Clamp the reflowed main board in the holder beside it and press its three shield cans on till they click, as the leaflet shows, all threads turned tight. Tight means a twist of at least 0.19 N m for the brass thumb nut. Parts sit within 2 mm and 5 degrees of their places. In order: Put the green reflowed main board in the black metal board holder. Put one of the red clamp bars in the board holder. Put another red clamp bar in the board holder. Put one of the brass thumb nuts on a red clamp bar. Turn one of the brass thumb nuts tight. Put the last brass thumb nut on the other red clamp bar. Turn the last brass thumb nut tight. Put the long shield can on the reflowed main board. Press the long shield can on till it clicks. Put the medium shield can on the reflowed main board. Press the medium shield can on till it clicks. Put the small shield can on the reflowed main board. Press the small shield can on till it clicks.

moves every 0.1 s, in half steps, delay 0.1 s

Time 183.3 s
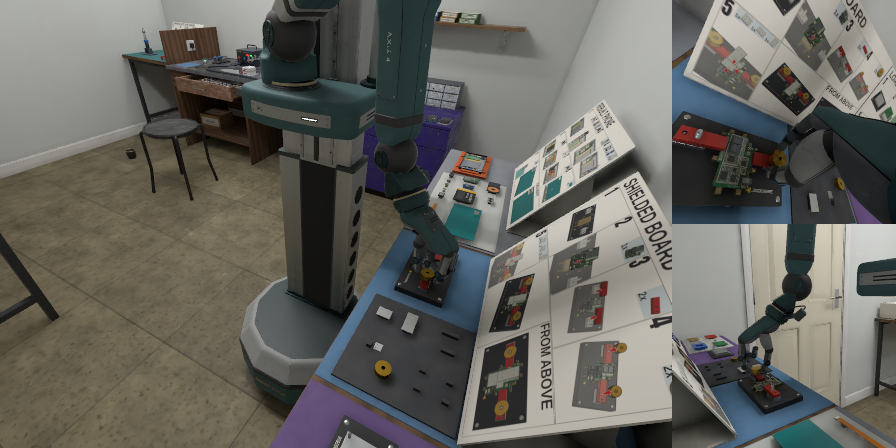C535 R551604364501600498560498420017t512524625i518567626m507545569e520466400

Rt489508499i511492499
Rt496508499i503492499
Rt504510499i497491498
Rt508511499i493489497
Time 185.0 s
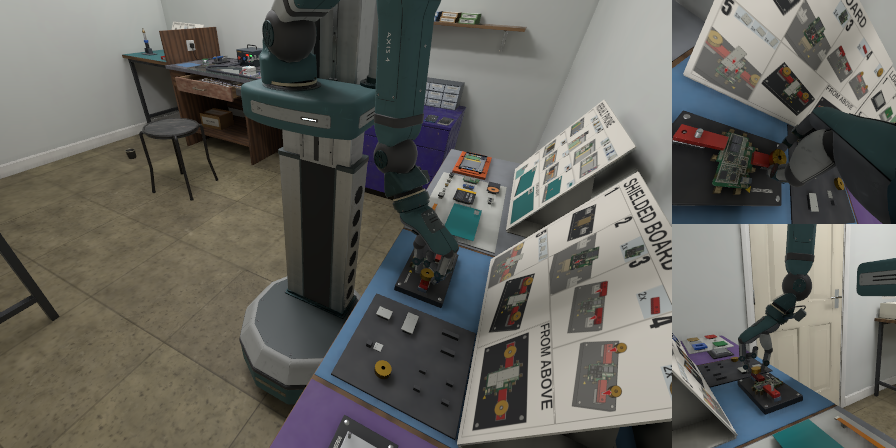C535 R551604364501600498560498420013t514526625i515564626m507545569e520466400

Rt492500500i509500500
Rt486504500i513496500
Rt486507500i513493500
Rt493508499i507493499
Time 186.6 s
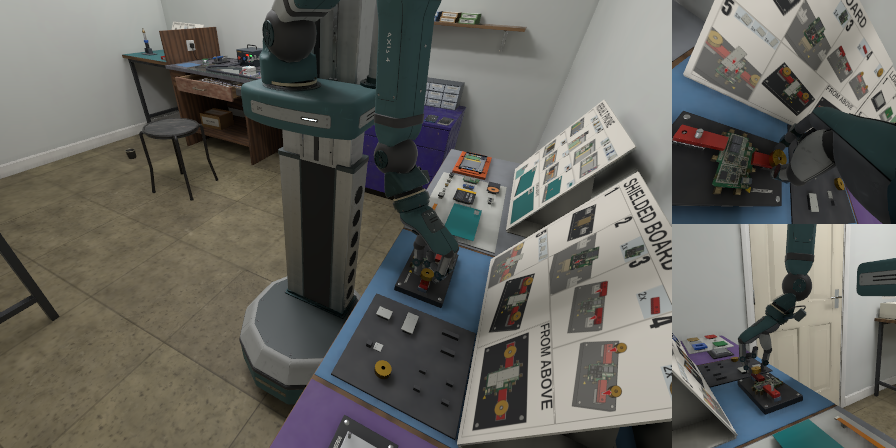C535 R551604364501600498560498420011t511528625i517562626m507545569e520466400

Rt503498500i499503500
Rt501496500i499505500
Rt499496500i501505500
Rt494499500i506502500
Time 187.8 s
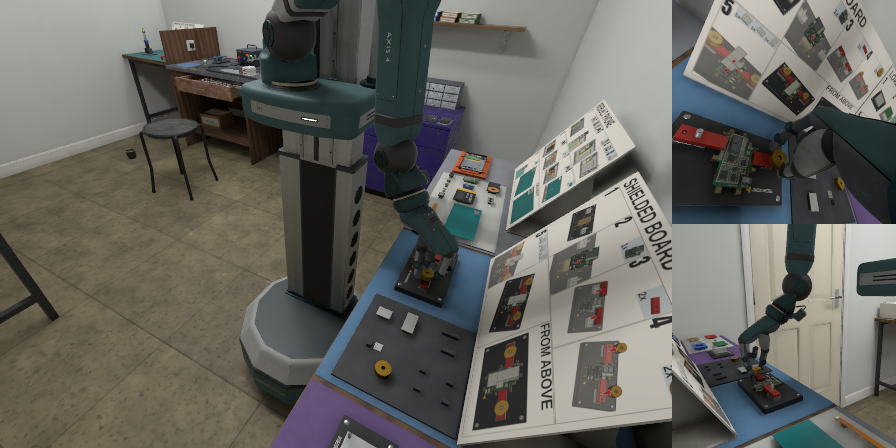C535 R551604364501600498560498420002t502534625i529556625m507545569e520466400

Rt510506499i495494497
Rt510506499i494494497
Rt511507498i494494497
Rt512508498i494493497
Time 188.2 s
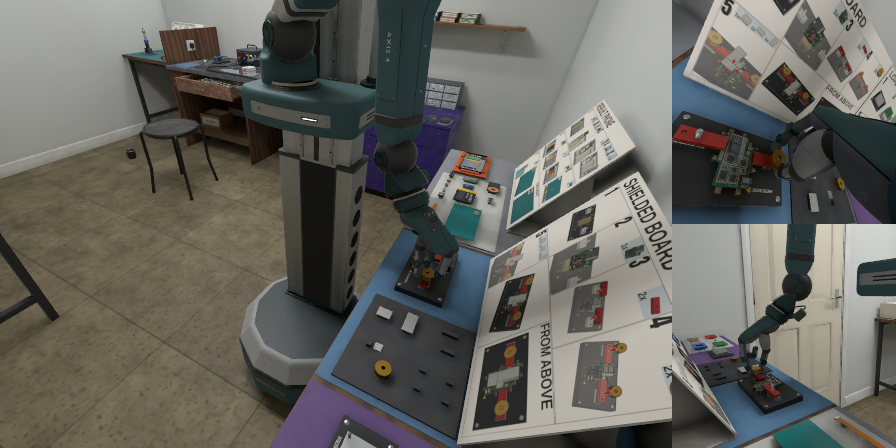C535 R551604364501600498560498420006t504531625i524559626m507545569e520466400

Rt512509497i495492497
Rt511510497i495492497
hold
Rt504500500i497502500
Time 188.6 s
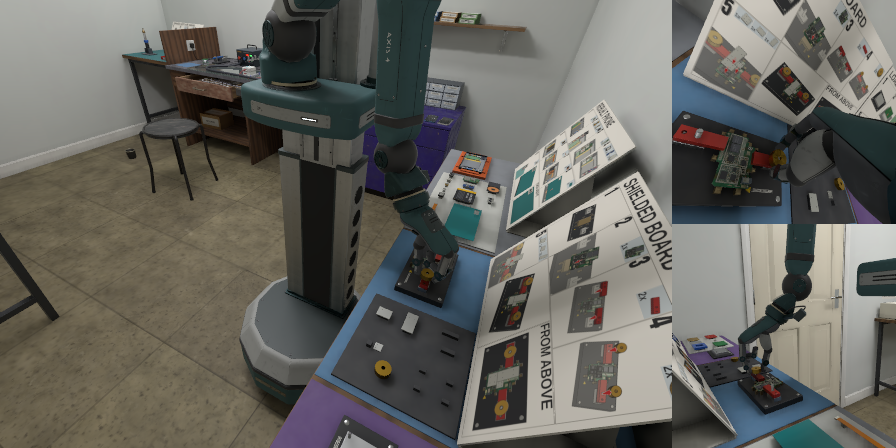C535 R551604364501600498560498420011t512528625i517562626m507545569e520466400

Rt502497500i499505500
Rt501496500i500505500
R500500500t497498500i505503500
Rt490501500i510499500
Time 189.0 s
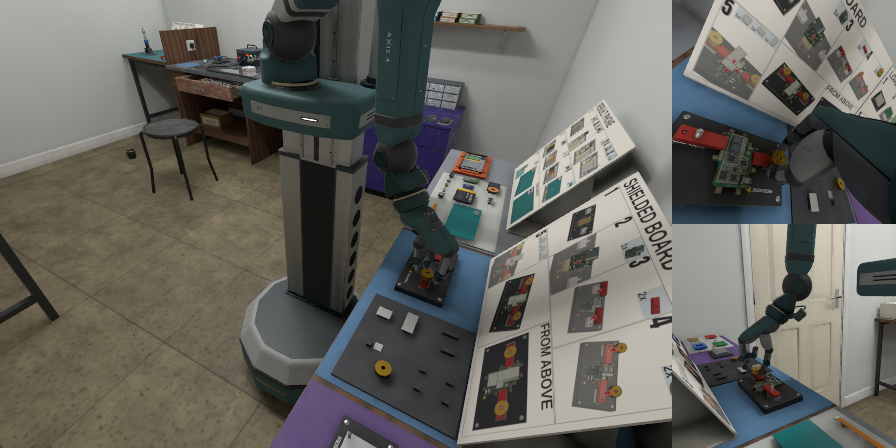C535 R551604364501600498560498420016t515524625i516566626m507545569e520466400

Rt486505500i514495500
Rt487507500i512493500
Rt495508499i505492499
Rt503510499i498490498
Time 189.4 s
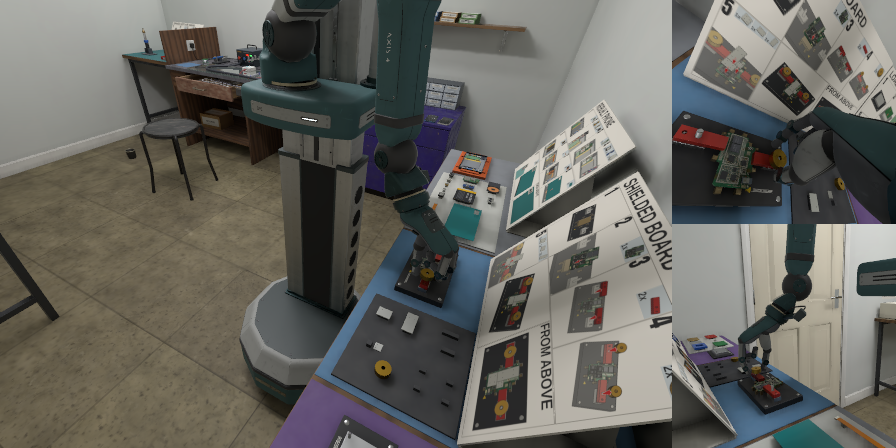C535 R551604364501600498560498420010t500529625i531562626m507545569e520466400

Rt508511499i493489497
Rt509507500
Rt509506500
Rt509506499i495494498
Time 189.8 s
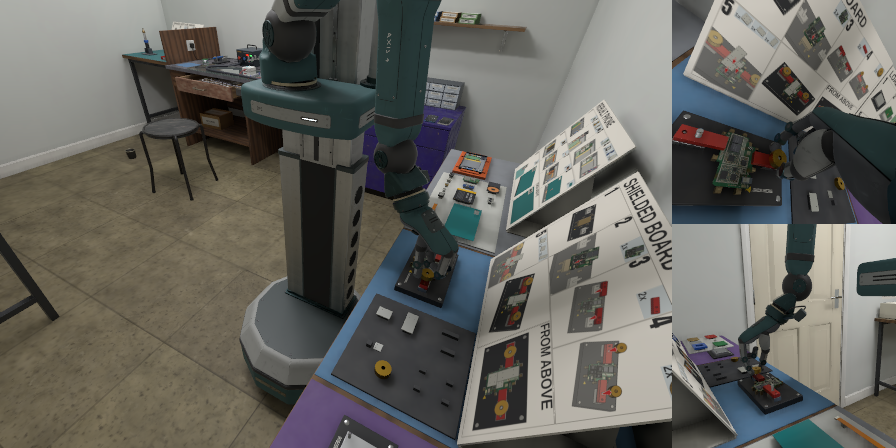C535 R551604364501600498560498420003t502533625i527556625m507545569e520466400

Rt510506498i495494497
Rt511507498i494494497
Rt511508498i494493497
Rt511509498i494493497
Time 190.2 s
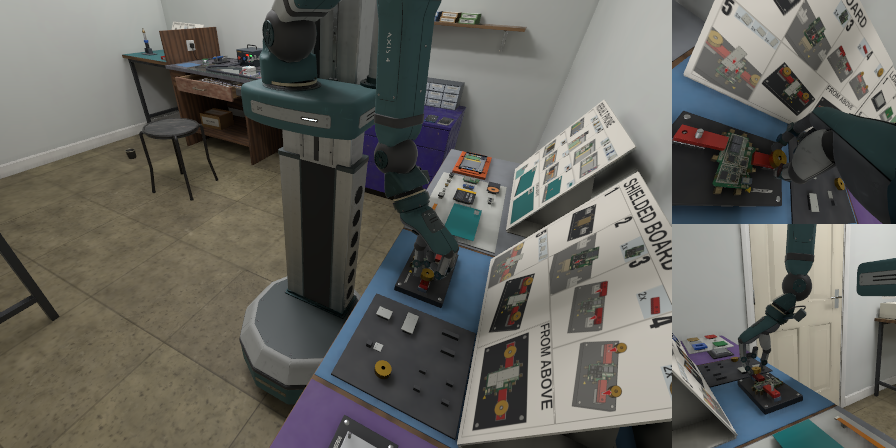C535 R551604364501600498560498420007t505531624i524559625m507545569e520466400

Rt511510497i495492497
Rt510511497
Rt505500500i497501500
Rt503498500i499503500
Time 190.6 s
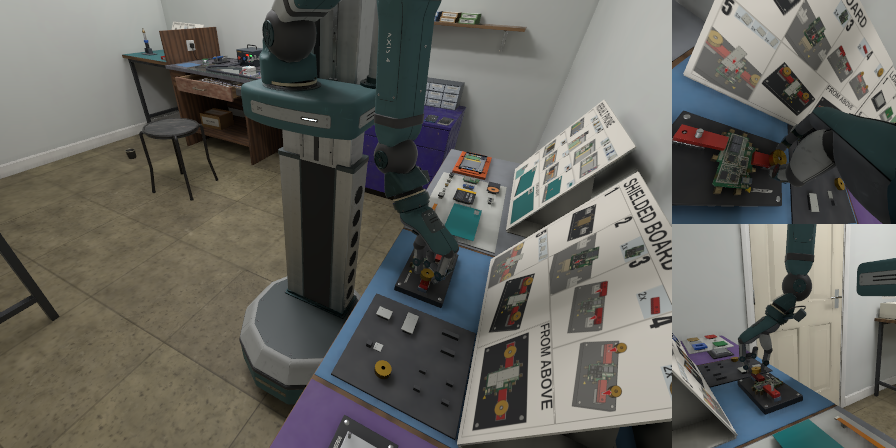C535 R551604364501600498560498420011t513528625i516562626m507545569e520466400

Rt501496500i499505500
Rt499497499i503504499
Rt493500500i508501500
Rt487504500i513497500
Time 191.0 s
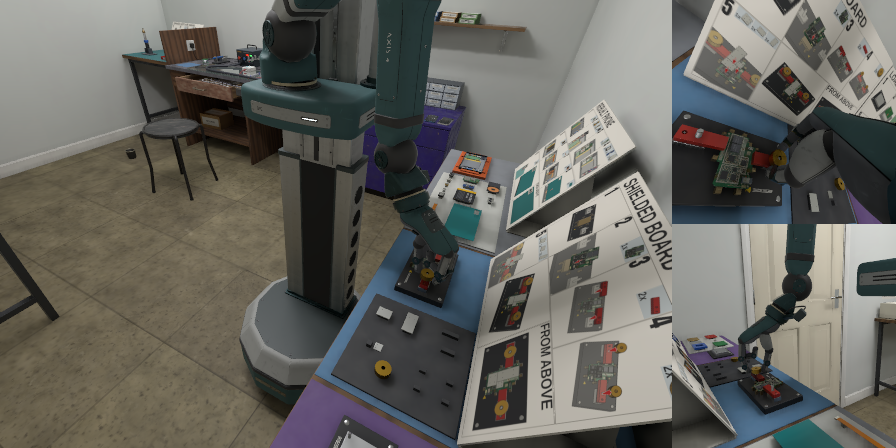C535 R551604364501600498560498420017t514524624i517567625m507545569e520466400

Rt486507500i513493500
Rt491508500i508492500
Rt499509499i500491499
Rt507511499i495489498
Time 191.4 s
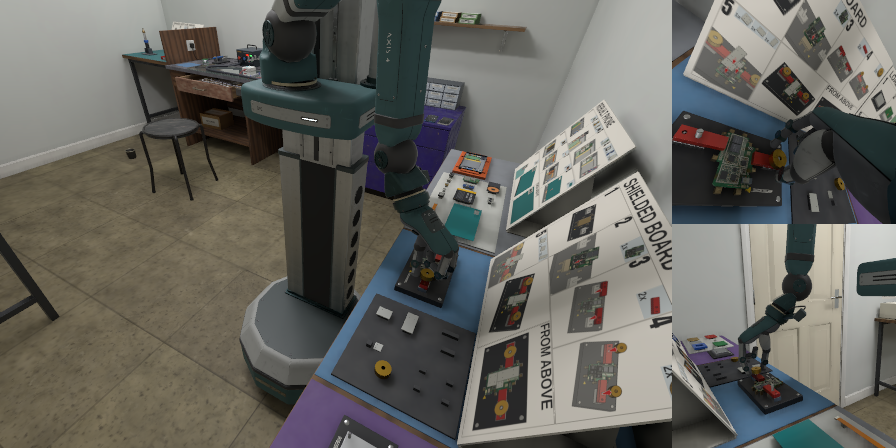C535 R551604364501600498560498420007t499531625i531560626m507545569e520466400

Rt509511499i493489497
Rt509506500i495493498
Rt509506499i495494497
Rt510506499i495494497
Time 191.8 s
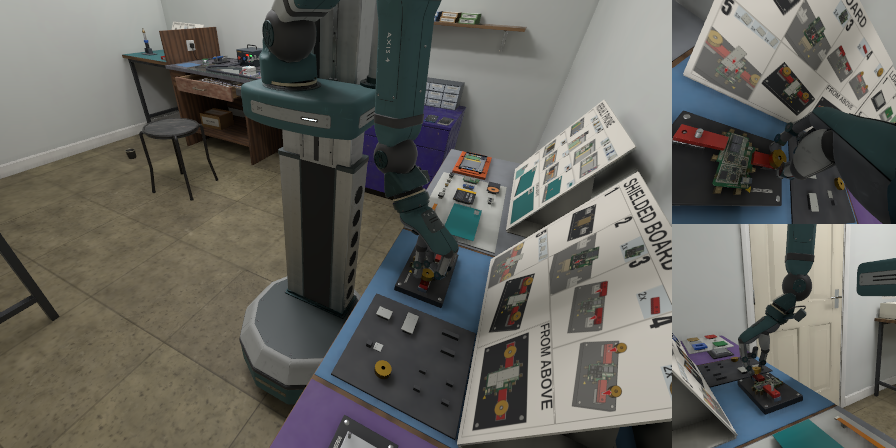C535 R551604364501600498560498420003t502533625i527556626m507545569e520466400

Rt511506498i495494497
Rt511507498i494494497
Rt512508498i494493497
Rt511509498i494492497
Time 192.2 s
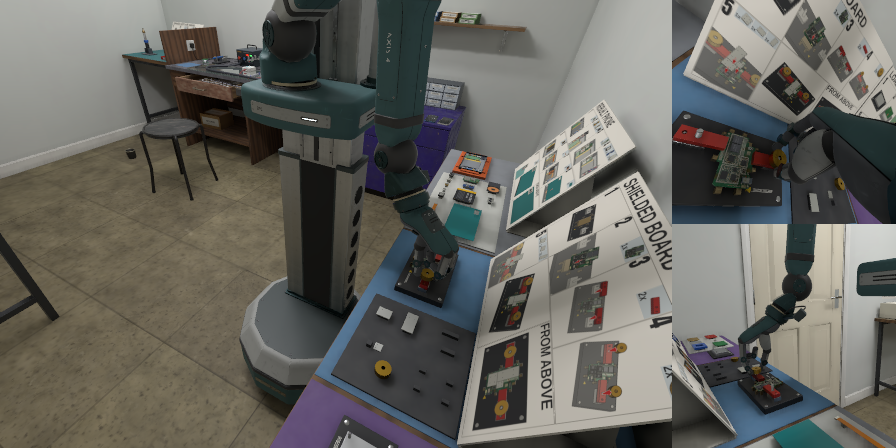C535 R551604364501600498560498420008t506530624i522560626m507545569e520466400

Rt511510497
Ri498491497
Rt504499500i498502500
Rt501496500i499505500
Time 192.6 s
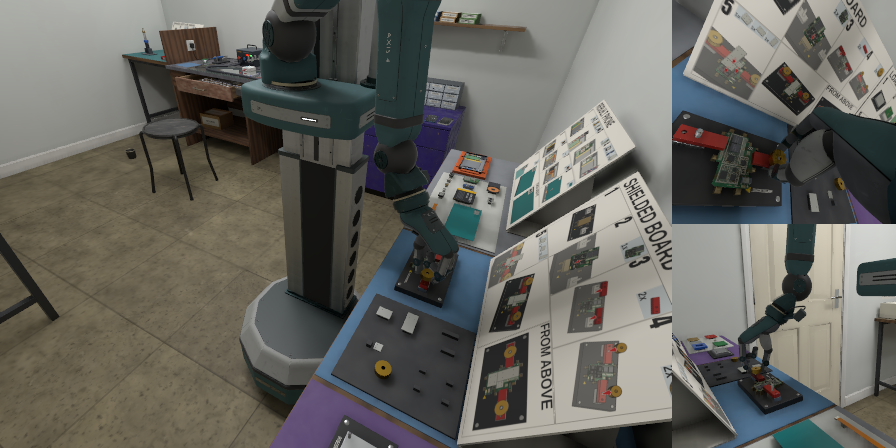C535 R551604364501600498560498420011t514527625i516562626m507545569e520466400

Ri501505500
Rt495498500i505503500
Rt489502500i511498500
Rt486506500i514494500
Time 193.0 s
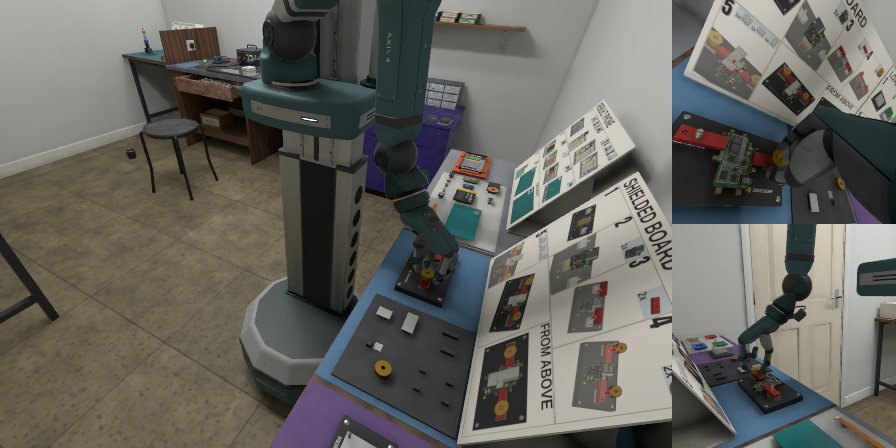C535 R551604364501600498560498420017t512524625i518567626m507545569e520466400

Rt489508499i511492499
Rt496509499i503492499
Rt504510499i497491498
Rt508511499i493489497
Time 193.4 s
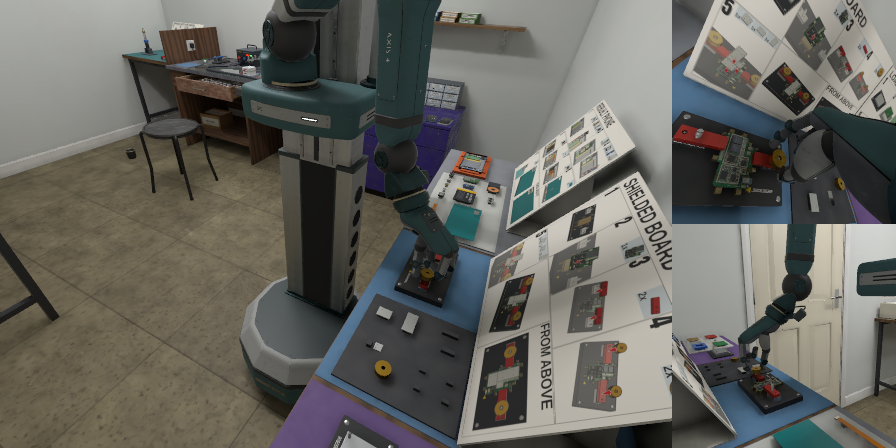C535 R551604364501600498560498420004t500532624i530558625m507545569e520466400

Rt510507500i495493498
hold
Rt509506499i496494498
Rt509506499i495494498
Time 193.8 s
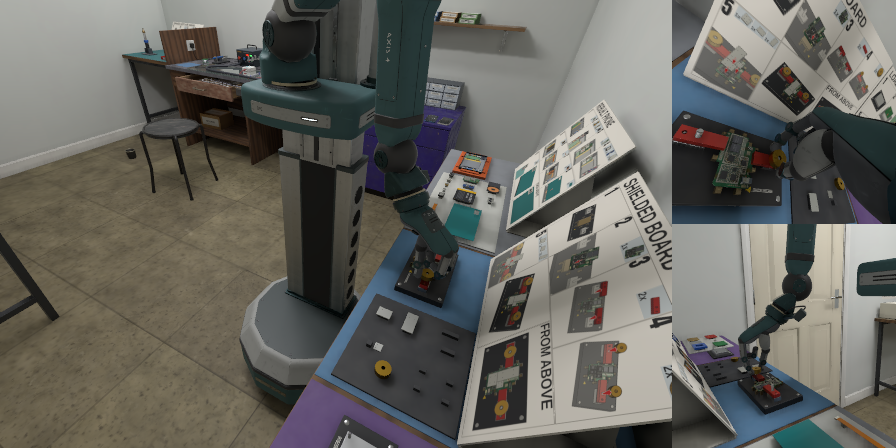C535 R551604364501600498560498420003t502533625i527557625m507545569e520466400

Rt510506498i495494497
Rt510507498i495494497
Rt511508498i496493497
Ri496493497
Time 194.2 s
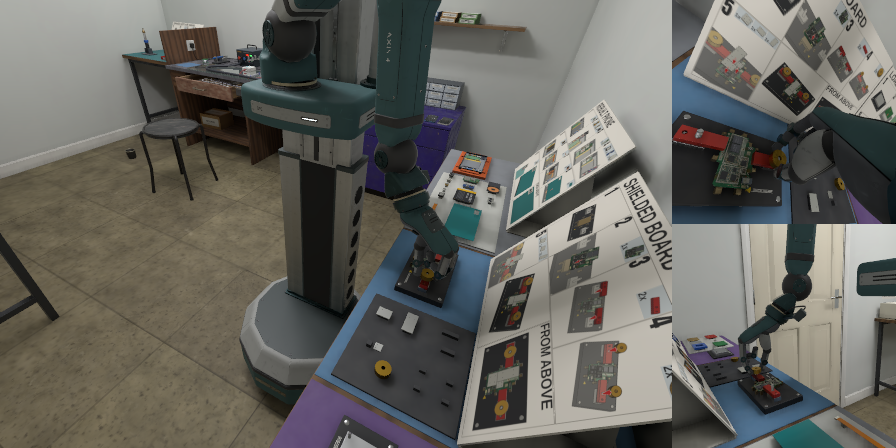C535 R551604364501600498560498420008t506530624i523560626m507545569e520466400

Rt509509498i496492497
Rt503499500i498502500
Rt501497500i500504500
Rt501496500i502505500
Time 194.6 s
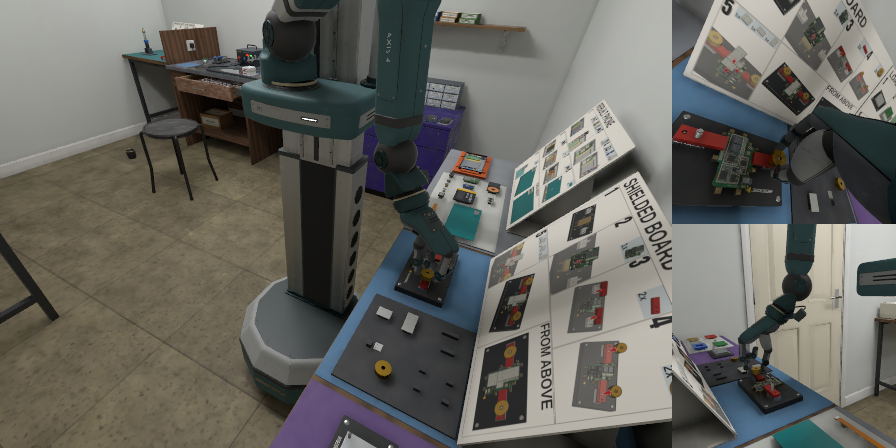C535 R551604364501600498560498420012t509527625i519563626m507545569e520466400

Rt498498500i503503500
Rt494501500i507499500
Rt490505500i509495500
Rt491507500i509494500
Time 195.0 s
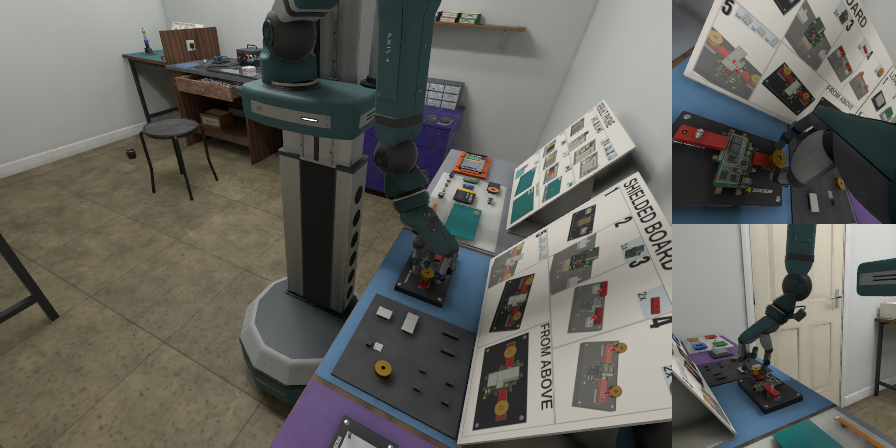C535 R551604364501600498560498420015t506525625i525565626m507545569e520466400

Rt496507499i504494499
Rt503509499i498492498
Rt508510499i494489497
Rt509510499i494490497
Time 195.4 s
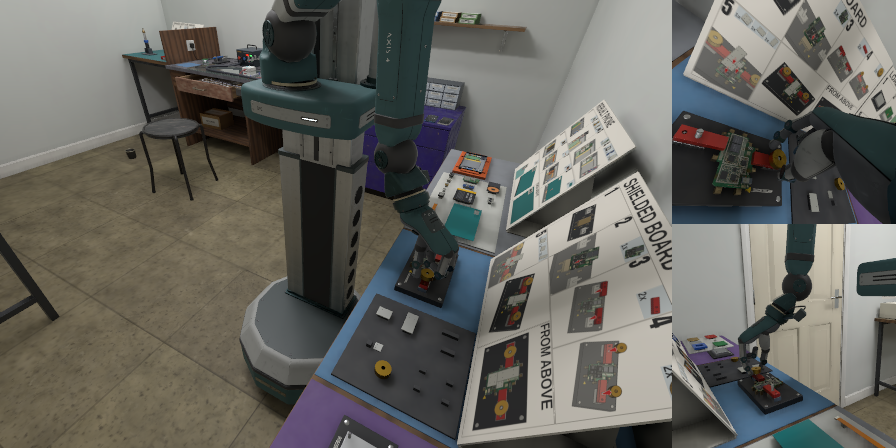C535 R551604364501600498560498420003t500533624i529557625m507545569e520466400

Rt509506500i495493498
Ri496494498
Rt509506500
hold
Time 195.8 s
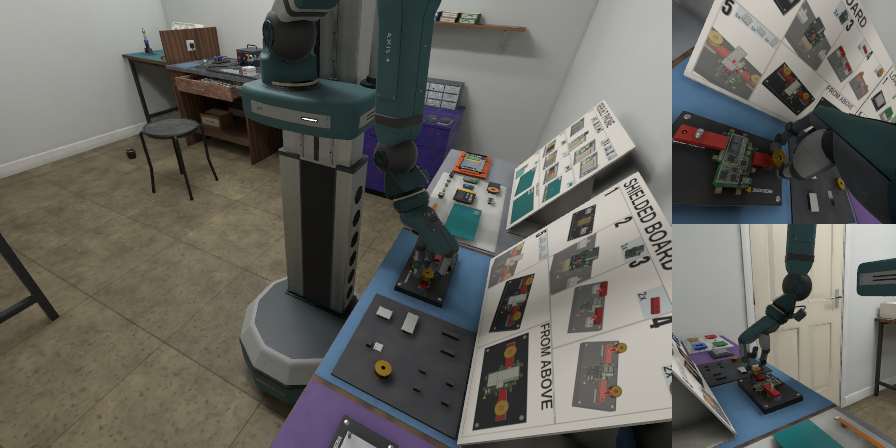C535 R551604364501600498560498420003t502533625i527557625m507545569e520466400

Ri496494498
Rt509507499
hold
hold
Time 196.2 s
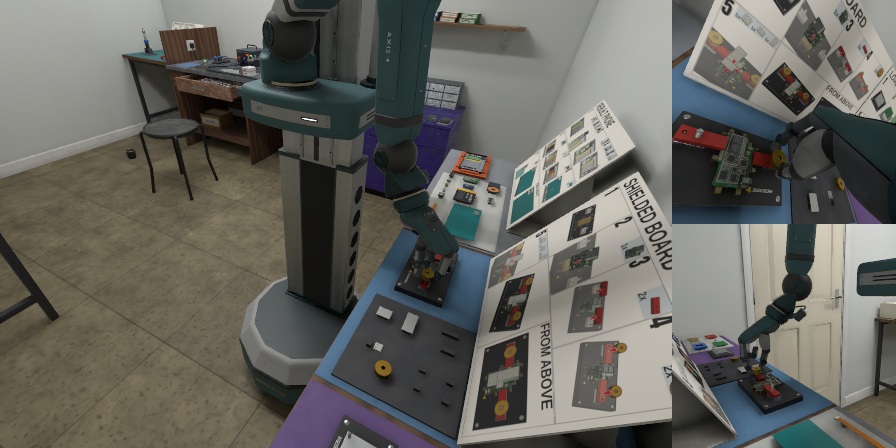C535 R551604364501600498560498420005t503532625i526558626m507545569e520466400

hold
Rt504507499i499495498
Rt499501499i502501499
Rt497498500i504504500
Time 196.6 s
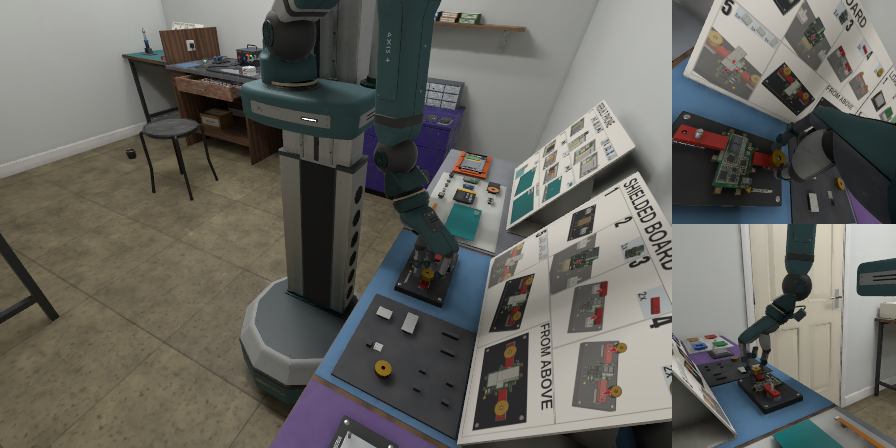C535 R551604364501600498560498420006t504531625i526559625m507545569e520466400

Rt499496500i502505500
Rt503495500i496506500
Rt509495500i491505500
Rt512496500i489504500
